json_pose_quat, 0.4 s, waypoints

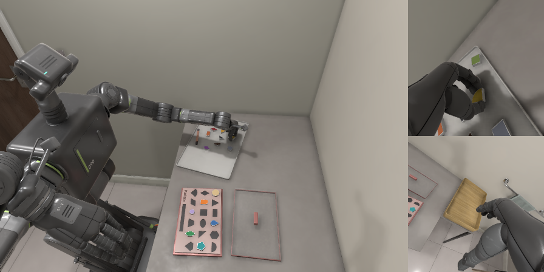R 313 -340 498, 0 0 -100, 100 0 0, 96, tips 15 -12 123, 21 106 124, 4 106 125, -13 107 122, -28 104 102. L 500 466 25, 0 0 -100, -22 -97 0, 21, tips 15 -29 124, 24 -66 126, 7 -64 125, -10 -40 63, -21 -39 57. Base. Camera 590 -538 1019, -17 70 -70, 98 19 -4
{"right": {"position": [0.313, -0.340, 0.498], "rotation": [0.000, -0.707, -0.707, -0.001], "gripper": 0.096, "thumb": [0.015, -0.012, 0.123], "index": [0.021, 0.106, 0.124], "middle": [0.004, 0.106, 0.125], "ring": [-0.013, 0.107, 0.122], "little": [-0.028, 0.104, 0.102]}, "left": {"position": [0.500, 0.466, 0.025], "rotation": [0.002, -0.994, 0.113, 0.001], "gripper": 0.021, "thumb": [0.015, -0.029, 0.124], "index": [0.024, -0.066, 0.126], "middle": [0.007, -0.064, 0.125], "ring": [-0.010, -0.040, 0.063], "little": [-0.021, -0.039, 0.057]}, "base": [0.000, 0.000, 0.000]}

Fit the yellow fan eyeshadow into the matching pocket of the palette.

{"right": {"position": [0.313, -0.339, 0.498]}, "left": {"position": [0.487, 0.430, 0.060], "rotation": [0.003, -0.977, 0.215, 0.001], "gripper": 0.006, "thumb": [0.016, -0.039, 0.122], "index": [0.023, -0.061, 0.125], "middle": [0.007, -0.060, 0.124], "ring": [-0.010, -0.040, 0.059], "little": [-0.021, -0.039, 0.054]}}
